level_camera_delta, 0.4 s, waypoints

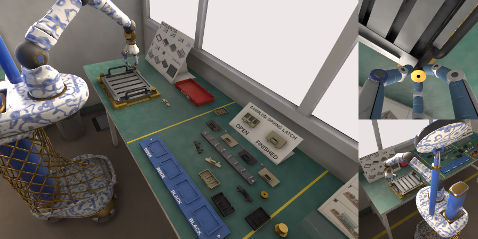R -268 620 1238, 0 100 1, -60 0 80, 20, tips 0 -19 146, 16 9 146, -15 9 146. Base. Camera 677, 4 66 75, 100 -6 0

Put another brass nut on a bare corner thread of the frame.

R500508500500504500485t500512495i484492491m515493493
